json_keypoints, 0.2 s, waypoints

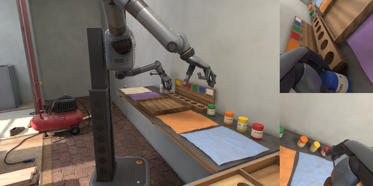R 442 -416 1056, 0 0 -100, 100 0 0, 96, tips 17 -13 122, 29 106 123, 6 107 125, -13 40 67. L 406 346 863, 24 13 -96, -49 87 0, 40, tips 17 -17 124, 26 -74 125, 6 -73 125, -13 -40 67. Base. Camera 190 -1204 1218, -2 97 -25, 100 2 -1
{"right": {"points": [441.7, -415.7, 1176.4, 383.8, -415.6, 1056.4, 499.8, -415.5, 1056.4], "thumb": [16.8, -13.0, 121.8], "index": [29.1, 106.0, 123.5], "middle": [5.6, 107.0, 124.6], "ring": [-13.1, 40.0, 67.0]}, "left": {"points": [377.7, 330.3, 978.8, 391.5, 372.2, 863.2, 420.8, 319.4, 863.4], "thumb": [17.1, -16.7, 123.8], "index": [26.0, -73.7, 124.9], "middle": [5.6, -73.3, 124.7], "ring": [-13.1, -40.1, 66.9]}, "base": [0.0, 0.0, 0.000]}

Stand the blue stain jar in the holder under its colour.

{"right": {"points": [441.9, -415.8, 1176.2, 384.0, -415.7, 1056.2, 500.0, -415.6, 1056.3], "thumb": [16.8, -12.7, 121.9], "ring": [-13.0, 40.0, 67.1]}, "left": {"points": [377.7, 330.3, 978.9, 392.2, 370.9, 863.3, 420.1, 320.8, 863.4], "thumb": [17.1, -17.9, 123.7], "index": [26.2, -71.3, 124.8], "middle": [5.6, -69.1, 124.7], "ring": [-13.1, -40.1, 67.1]}, "base": [-0.2, 0.0, 0.000]}
